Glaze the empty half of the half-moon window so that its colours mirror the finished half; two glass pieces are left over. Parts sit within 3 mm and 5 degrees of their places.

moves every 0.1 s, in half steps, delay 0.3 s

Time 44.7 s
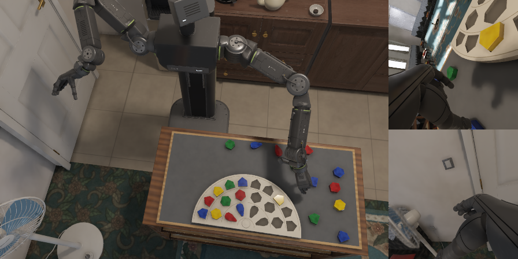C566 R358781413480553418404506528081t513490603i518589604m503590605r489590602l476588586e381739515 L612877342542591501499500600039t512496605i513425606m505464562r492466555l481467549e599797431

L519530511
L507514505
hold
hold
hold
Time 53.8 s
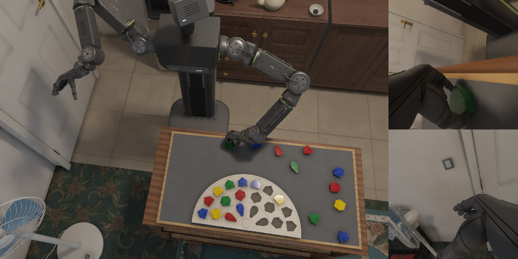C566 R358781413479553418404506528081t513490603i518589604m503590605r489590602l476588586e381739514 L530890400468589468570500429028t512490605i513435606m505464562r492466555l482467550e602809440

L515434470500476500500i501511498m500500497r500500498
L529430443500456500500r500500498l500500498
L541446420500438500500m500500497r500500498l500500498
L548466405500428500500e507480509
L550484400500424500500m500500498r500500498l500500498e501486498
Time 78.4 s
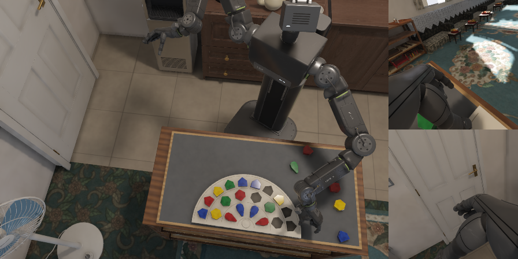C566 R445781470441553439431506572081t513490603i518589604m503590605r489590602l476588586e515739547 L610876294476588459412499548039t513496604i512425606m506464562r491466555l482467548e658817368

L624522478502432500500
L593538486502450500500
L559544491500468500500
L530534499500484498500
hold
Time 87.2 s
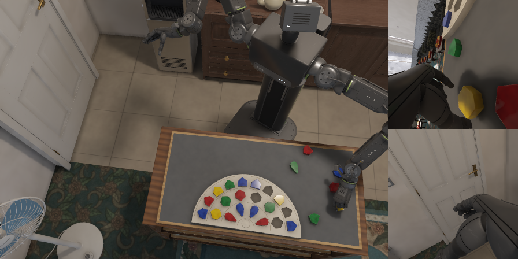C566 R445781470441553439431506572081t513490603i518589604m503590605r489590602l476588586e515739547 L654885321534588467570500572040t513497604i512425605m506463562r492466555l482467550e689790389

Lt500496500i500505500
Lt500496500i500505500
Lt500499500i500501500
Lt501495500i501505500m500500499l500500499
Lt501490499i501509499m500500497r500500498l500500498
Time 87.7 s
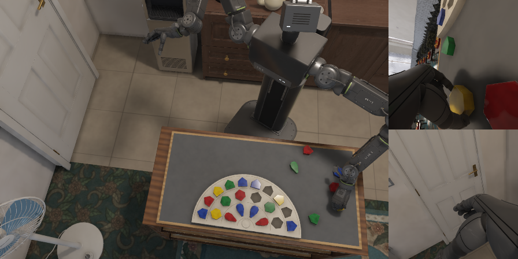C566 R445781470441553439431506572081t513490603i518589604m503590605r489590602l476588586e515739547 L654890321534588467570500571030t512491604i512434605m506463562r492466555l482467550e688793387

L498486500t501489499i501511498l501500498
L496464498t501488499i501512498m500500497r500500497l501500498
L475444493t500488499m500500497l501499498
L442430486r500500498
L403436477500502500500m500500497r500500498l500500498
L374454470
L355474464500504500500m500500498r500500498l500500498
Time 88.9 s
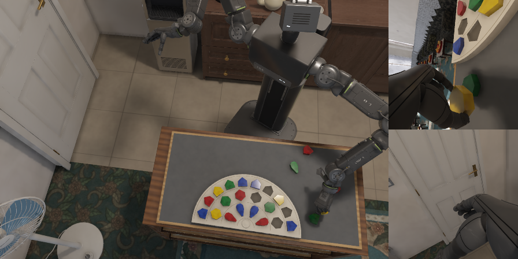C566 R445781470441553439431506572081t513490603i518589604m503590605r489590602l476588586e515739547 L630877315533588466571500570027t513489605i513436605m506463555r492466550l482467545e682798380

L355502466
L368512469498502500500
L397524475r500499499l500499499e400532471
L432536484
L465536492
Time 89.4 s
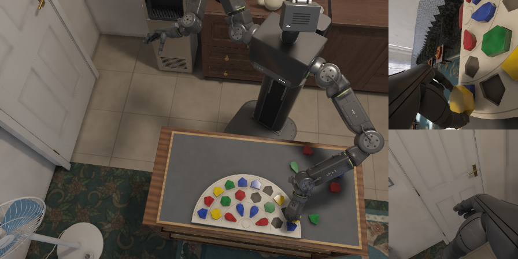C566 R445781470441553439431506572081t513490603i518589604m503590605r489590602l476588586e515739547 L594877305533588466573500569028t513489605i513436605m506462553r491466548l482466544e660810367

hold
L498510502500502502500
hold
hold
hold
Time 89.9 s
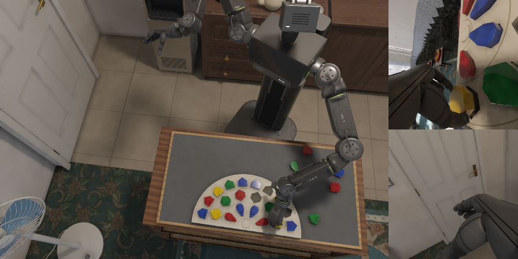C566 R445781470441553439431506572081t513490603i518589604m503590605r489590602l476588586e515739547 L579883301533588465573500568028t513489605i513436605m506462553r491465547l482465543e645816363

L502502500
L502506500498500500500
L502510500
L500510502
L500512502
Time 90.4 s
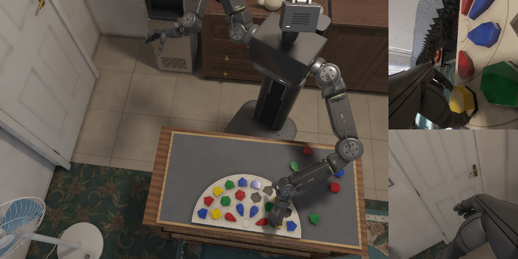C566 R445781470441553439431506572081t513490603i518589604m503590605r489590602l476588586e515739547 L579884301532588465574500568028t513489605i513436605m506462553r491465547l482465543e645816363

L500510502
L500508502
hold
hold
hold
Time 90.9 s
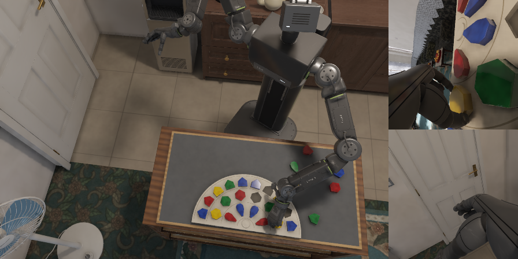C566 R445781470441553439431506572081t513490603i518589604m503590605r489590602l476588586e515739547 L579887301532588465574501568028t513489605i513436605m506462553r491465547l482465543e644818364

L500498502498500496500t501490499i501509499r500499499
L500500502495500494500t500496500i500504500
L500500502495500494500t500501500i500499500r500501500
Lt500501500r500501501
L502498502498500498500t500502500i500498500
L502492502t500502500i500498500
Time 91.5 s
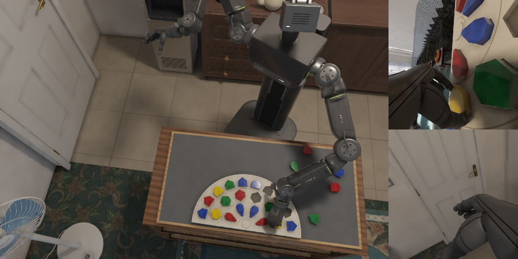C566 R445781470441553439431506572081t513490603i518589604m503590605r489590602l476588586e515739547 L579887301533587464574500568028t512490605i512435605m506462553r492464547l482465543e643818364

L502478502t500504500i500495500
L508462501500498500500t500505500i500492500m500501504r500500503l500501501
L533448504500492500500m500500505r500501503l500502504
L563446509500484502500m500500505r500502504l500501503
L598456511502476502500t501500500m500500505r500501505l501501505
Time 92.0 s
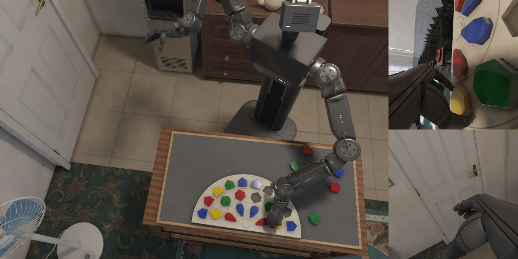C566 R445781470441553439431506572081t513490603i518589604m503590605r489590602l476588586e515739547 L579886301535586462574500568033t512493605i512432605m506462553r492465548l482465543e643818364

L624472512502470502500
L638490515502468502500m500501503
L640500514502466502500
L626514514502470502500r500500501l500500501
L608528512502474502500
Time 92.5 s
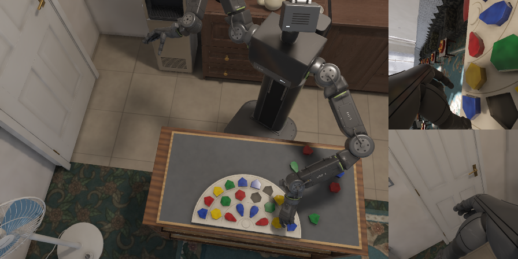C566 R445781471441553439431506572081t513490603i518589604m503590605r489590602l476588586e515739547 L590877303537586466567500575040t512496605i512425605m506463560r492467553l482467548e656812366

L578540509502480502500
L549544507
L525532503500494500500
hold
hold
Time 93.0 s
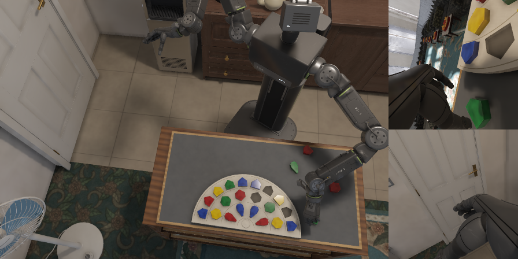C566 R445781471441553439431506572081t513490603i518589604m503590605r489590602l476588586e515739547 L619880306542588477547500588039t513496605i512425605m506464562r492467556l482467550e669808372

hold
hold
L500510502t500496500i500504500e494502497
L500520504500498500500e489502493
L500528504i500504500e487508493
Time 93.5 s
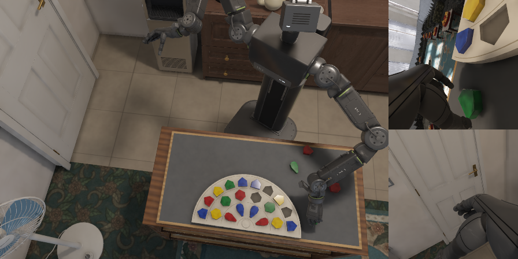C566 R445781470441553439431506572081t513490603i518589604m503590605r489590602l476588586e515739547 L622885306543588478545500589039t513496605i512425605m506464562r492467556l482467550e670809372

L500526502t500497500i500505500
L500518502t499497500i500505500
Lt500497500i500505500
Lt500496500i500505500
Lt500496500i500505500
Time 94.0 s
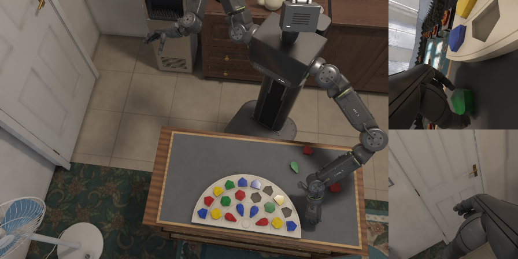C566 R445781470441553439431506572081t513490603i518589604m503590605r489590602l476588586e515739547 L622889306543588479544500590031t513491605i512431605m506464562r492467556l482467550e668810371

Lt500500499i500501500
Lt500495499i501505499r500500499
L500484502500502500500t500490499i501510498m500500498r500500498l500500498
L498460504500504500500t500489499i501510498m500500497r500500497
L483436514500518500500t501488499i501511498
L461426531500538500500m500500497r500500498l501500498
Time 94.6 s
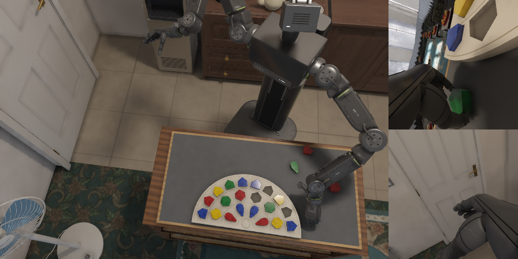C566 R445781470441553439431506572081t513490603i518589604m503590605r489590602l476588586e515739547 L622890306543588479544500590027t513490604i512436605m506464562r492467555l482467550e667811371

L443436547500560500500m500500497r500500498
L432458556500574500500r500500498l501500498
L426480559500580500500m500500497r500500498l500500498
L422492559500582500500
L422498559500582500500m500500498r500500498l500500498
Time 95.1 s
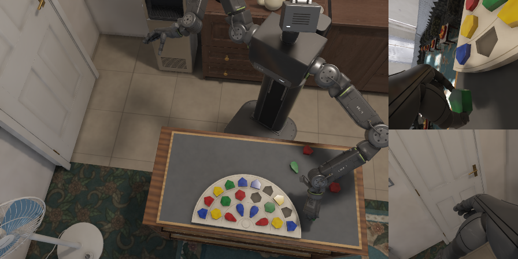C566 R445781470441553439431506572081t513490603i518589604m503590605r489590602l476588586e515739547 L617879310538588471561500580026t513488604i512437605m506464558r492467552l483467547e673805374

L422498559500582502500
L424498559500582502500m500499498r500499498l500499499
L424500559502584502500
L424500557502584502500
L424498555500582502500e460484468
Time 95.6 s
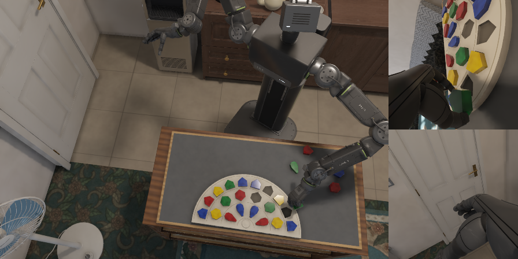C566 R445781470441553439431506572081t513490603i518589604m503590605r489590602l476588586e515739547 L601876320519587455593499537026t513488604i512437605m506464554r492467549l482467544e675803375

L425502553500578502500t500489499r500499499l500499499e454490467
L431508548498574502500e450506469
L442522541500562502500e451526475
L457536529500544502500
L476538519500524502500r499499500
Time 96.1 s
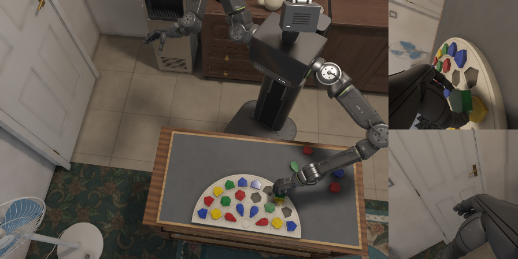C566 R445781470441553439431506572081t513490603i518589604m503590605r489590602l476588586e515739547 L582877334487588454596499471026t513488604i512437605m506463553r492466548l482465544e669801370

L489526509
hold
hold
L502498502
hold
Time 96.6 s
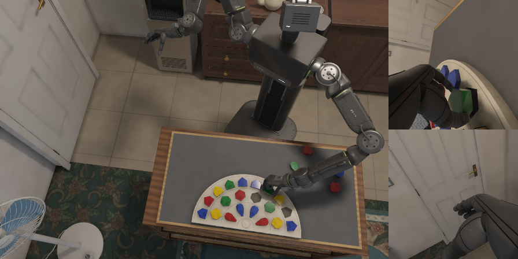C566 R445781470441553439431506572081t513490603i518589604m503590605r489590602l476588586e515739547 L573883339473588460583500444026t513489605i512437605m506463553r491465547l482465543e662806367

L502498502500502500500
L502500504
L502502504498504502500
L502504504
L502506504
L502508502
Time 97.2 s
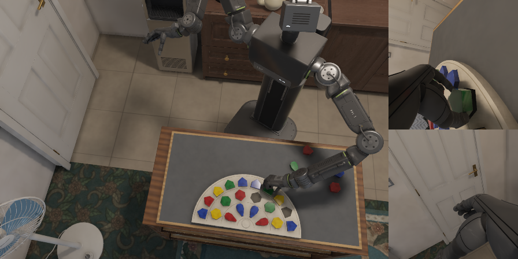C566 R445781470441553439431506572081t513490603i518589604m503590605r489590602l476588586e515739547 L573884340473588461582500443026t513489605i512437605m506463553r491464547l482465543e662807367

L500510502
L500512502
L500512502
hold
hold
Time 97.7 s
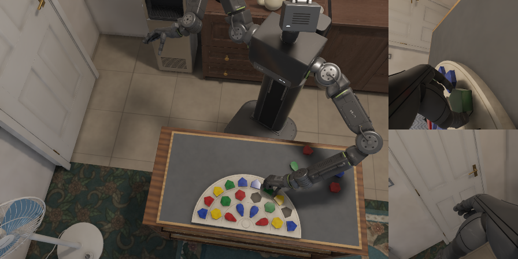C566 R445781470441553439431506572081t513490603i518589604m503590605r489590602l476588586e515739547 L573886340471587460581501442026t513489605i512437605m506463553r491464547l482465543e662808367

hold
L500500502496500502500t500494500i501505500
L500500502494500503500t501500500i500501500
L502498502494500503500t500501500i500499500
L502498502496500502500t500502500i500498500
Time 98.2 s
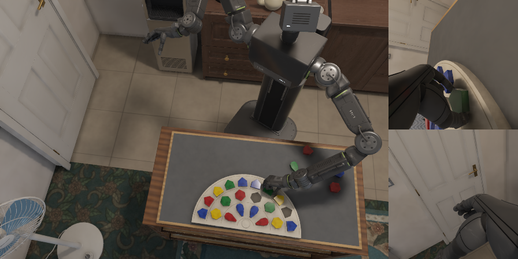C566 R445781471441553439431506572081t513490603i518589604m503590605r489590602l476588586e515739547 L573887340471587460582500442026t512489604i512437605m506463553r491464547l482465543e661809367

Lt500502500i500498500
L502494502t500503500i500497500
L502482502i500496500m500500501r500500501l500501501
L502472500t500501500i500496500m500501505r500501504l500500502
L502474500m500500505r500501503l500501503
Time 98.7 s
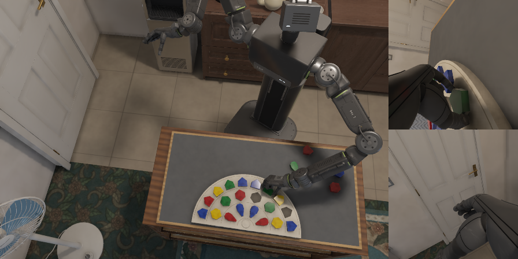C566 R445781470441553439431506572081t513490603i518589604m503590605r489590602l476588586e515739547 L573887340470585457582500442030t512491605i512434605m506463553r491464547l482465543e662809368

Lm500500505r500501506l501502503
Lt500499500m500500505l501502504
Lr500501504
Lr500500502l500500503
Lm499500501
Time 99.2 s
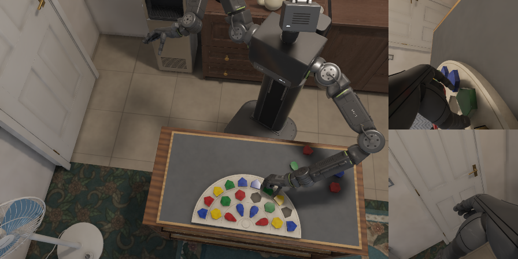C566 R445781471441553439431506572081t513490603i518589604m503590605r489590602l476588586e515739547 L574883340470585457582500442034t512493605i512430605m506463558r491466552l482467546e663807368

L504488504t500505500i500495500
L510472503500498500500m500500501
L535460504502490498500
L573462504506480495500
L609472506509470495500
L635484505513464494500
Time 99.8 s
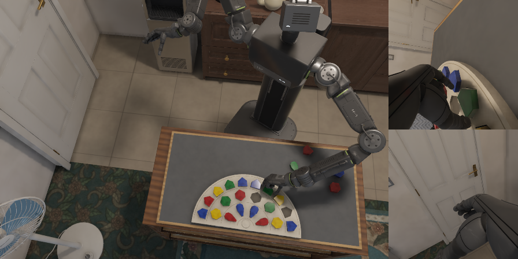C566 R445781470441553439431506572081t513490603i518589604m503590605r489590602l476588586e515739547 L574881340470585458582500442038t512495605i512426605m505463562r491466555l482467550e664806368

L646494506515460494500
L650498507515460494500
L652498505515460494500
Re500500502 L652498505517460494500e563462579
L654498505518458496500
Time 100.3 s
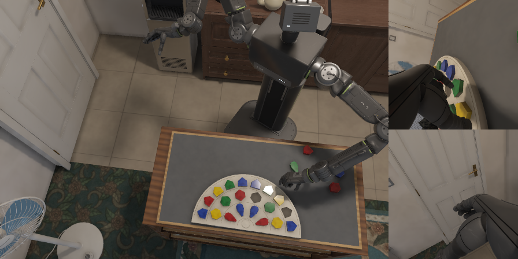C566 R445781471441553439431506572081t513490603i518589604m503590605r489590602l476588586e515739547 L597876340482589458592500461041t512497605i512425605m505463562r491466555l482467550e680798379

L652500505518458498500
L646508506516460498500
L633520505514466498500
L607534504512472499500
L573544502508480499500
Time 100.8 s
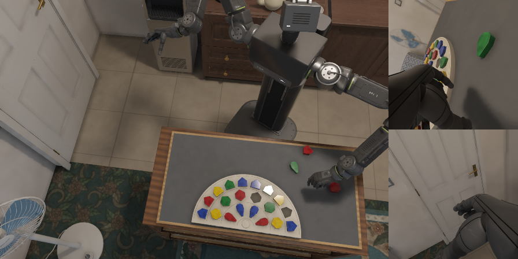C566 R445781470441553439431506572081t513490603i518589604m503590605r489590602l476588586e515739547 L630876341496594467600501491041t512497605i512425605m505463562r491466555l482467550e694790396

L540542501
L516526502
hold
L500502502
hold
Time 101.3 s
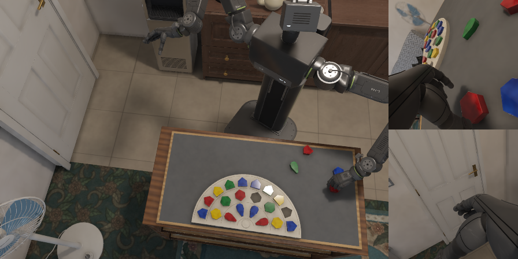C566 R445781471441553439431506572081t513490603i518589604m503590605r489590602l476588586e515739547 L651882342502597474599501510041t512497605i512425605m505463562r491466555l482467550e697791403

hold
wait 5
L498510500t500496500i500505500
L498520500
L498526500t500496500i500505500
L500526500t500497500i500505500
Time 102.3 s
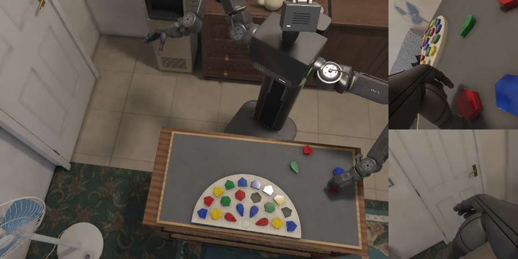C566 R445781471441553439431506572081t513490603i518589604m503590605r489590602l476588586e515739547 L652885342503597475599500511041t512497605i512425605m505463562r491466555l482467550e697791403

L500518500t500497500i500505500
Lt500497500i500505500
Lt500496500i500505500
Lt500496500i500505500
Lt501498500i501503500
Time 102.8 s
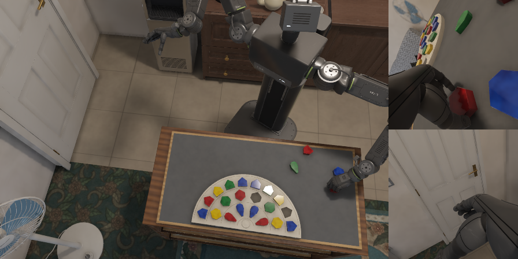C566 R445781470441553439431506572081t513490603i518589604m503590605r489590602l476588586e515739547 L652889342503597475599500511032t512492605i512433605m505463562r491466555l482467550e696794400

Lt501493499i501507499m500500498r500500499l500500499
L496486502t501489499i501510498m500500497r500500497l501500498
L494464501
L470442497500496500500t500488499i501511498m500500497l501499498
L435428493500490500500m500500497r500500498l501500498
L402436489500486500500r500500498l500500498
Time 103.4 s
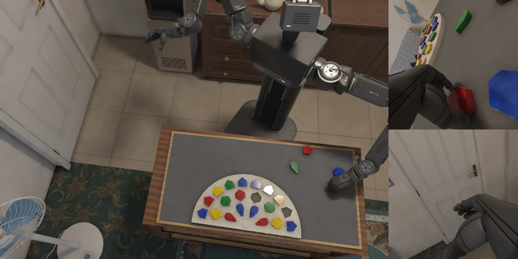C566 R445781470441553439431506572081t513490603i518589604m503590605r489590602l476588586e515739547 L652889342503597475599500511028t513490604i513436605m506463560r491466554l482467549e696794400

L390458488500486500500m500500497r500500498l500500498
L388478488500486500500
L388490490500486502500m500500498r500500498l500500498
L384494491500486504500m500500498r500499498
L382496487498486502500
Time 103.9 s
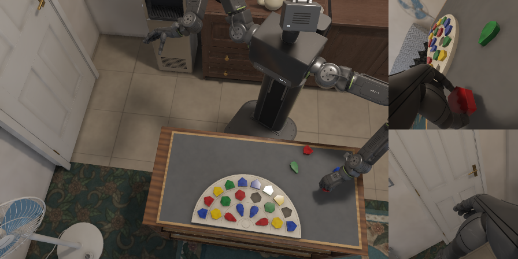C566 R445781471441553439431506572081t513490603i518589604m503590605r489590602l476588586e515739547 L639877340506597475598499517028t512490604i513436605m506463557r492466551l482467546e694786397

L373496484498482502500
L361496479496480500500m500499499r500499498l500499499
L347496479496478500500
L339496480498478500500
L337496480498478500500
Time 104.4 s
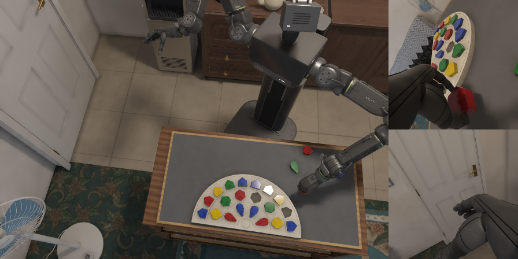C566 R445781470441553439431506572081t513490603i518589604m503590605r489590602l476588586e515739547 L614877338508597477596499527028t512490604i513437605m506463554r492465549l482467544e686793385

L337496480498478502500
L347502483498478500500
L360510486498480500500
L390526490500486500500
L427538494498492500500
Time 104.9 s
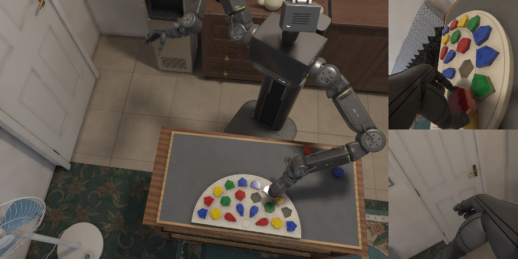C566 R445781470441553439431506572081t513490603i518589604m503590605r489590602l476588586e515739547 L576877333511597477590500544028t512490604i513436605m506462553r492465547l482466543e665811370

L464536498498496500500e455522497
L488524499
hold
hold
hold
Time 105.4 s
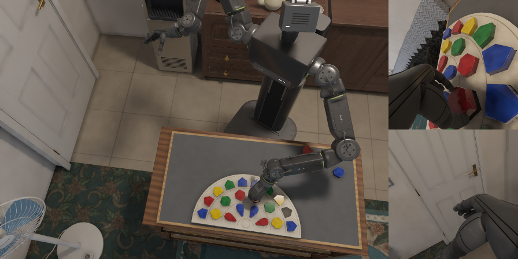C566 R444781470441553439431506572081t513490603i518589604m503590605r489590602l476588586e515739547 L557883331513597478586500551028t512490604i513436605m506462553r492465547l482466543e644823366

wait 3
L504498502
hold
hold
L502498502
hold
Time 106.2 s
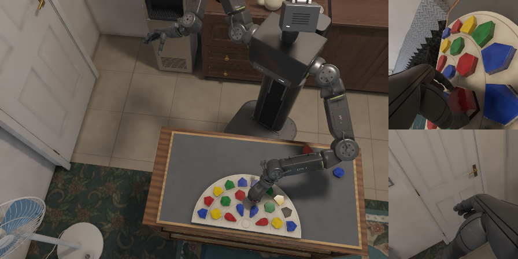C566 R445781471441553439431506572081t513490603i518589604m503590605r489590602l476588586e515739547 L557883330513597478586500551028t512490604i513436605m506462553r492465547l482466543e643823366

hold
L502502502500500502500
L502506502502500504500
L502510502
L502512502
L500512502
L500510502
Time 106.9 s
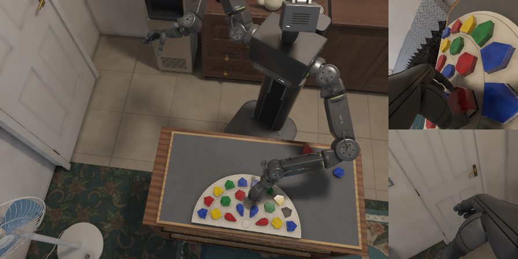C566 R445781471441553439431506572081t513490603i518589604m503590605r489590602l476588586e515739547 L557884330513597478586500551028t512490604i513436605m506462553r492465547l482466543e644823366

L502506502
hold
L502500502
hold
hold
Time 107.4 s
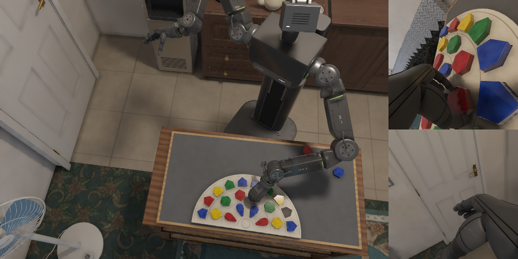C566 R445781470441553439431506572081t513490603i518589604m503590605r489590602l476588586e515739547 L557887331512597479586501551028t512490604i513436605m506462553r492465547l482466543e644824366

L502500502496500498500t501494500i501506500
L502500502494500499500t501500500i500501500
L500500502494500499500t500501500i500499500
L500498502496500498500t500502500i500499500
L502498502t500502500i500498500
L504492502t500503500i500497500
L504476504t500505500i500493500m500501503r500500502l500501503
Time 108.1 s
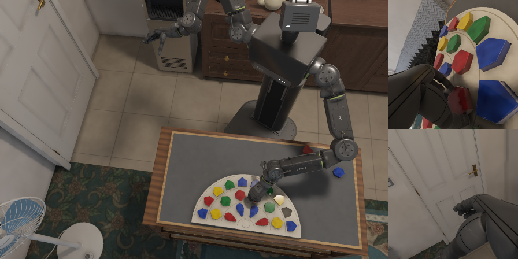C566 R445781471441553439431506572081t513490603i518589604m503590605r489590602l476588586e515739547 L557887331513596476586501551030t512491604i513435605m506462553r492465547l482466543e643824367

L507456507500504502500t500503500i500493500m500501506r500501503
L527438523503518508500t500501500m500501506r500503504l501501505
L553430542508534517500m500500505r500501505
L582444563515550523500m500500504l500500503
L599464575521560526500r500499503
